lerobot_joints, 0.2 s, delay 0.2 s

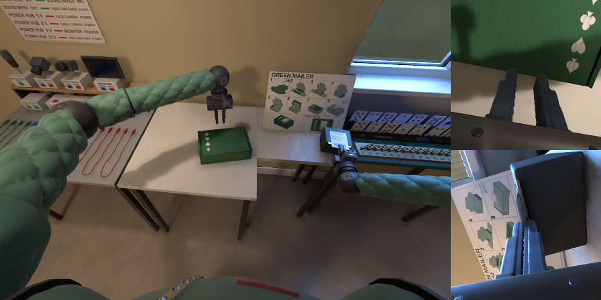R joints 62 72 -110 110 -41 -66 40, 707 -534 80, 96 -25 -13, -13 4 -99, 0. L joints 70 25 -81 85 78 -91 66, 821 20 146, -11 -1 -99, -12 99 0, 20. Torso joints 759. Base. Head 0 50. Camera 140 -5 753, 64 0 -77, 0 -100 0
{"right_j1.pos": 61.9, "right_j2.pos": 72.4, "right_j3.pos": -110.4, "right_j4.pos": 110.4, "right_j5.pos": -40.5, "right_j6.pos": -66.5, "right_j7.pos": 40.1, "right_grip.pos": 0, "left_j1.pos": 70.3, "left_j2.pos": 24.8, "left_j3.pos": -81.2, "left_j4.pos": 85.2, "left_j5.pos": 77.6, "left_j6.pos": -91.0, "left_j7.pos": 66.3, "left_grip.pos": 18, "t1.pos": 758.7, "forward.pos": 0.0, "left.pos": 0.0, "turn_left.pos": 0.0, "pan.pos": -0.1, "tilt.pos": 49.9}

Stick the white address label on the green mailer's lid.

{"right_j1.pos": 65.3, "right_j2.pos": 76.5, "right_j3.pos": -110.5, "right_j4.pos": 117.2, "right_j5.pos": -38.9, "right_j6.pos": -64.6, "right_j7.pos": 35.7, "right_grip.pos": 0, "left_j1.pos": 70.3, "left_j2.pos": 24.9, "left_j3.pos": -81.2, "left_j4.pos": 85.5, "left_j5.pos": 77.6, "left_j6.pos": -90.9, "left_j7.pos": 66.4, "left_grip.pos": 18, "t1.pos": 759.2, "forward.pos": 0.0, "left.pos": 0.1, "turn_left.pos": 0.0, "pan.pos": -0.1, "tilt.pos": 49.9}
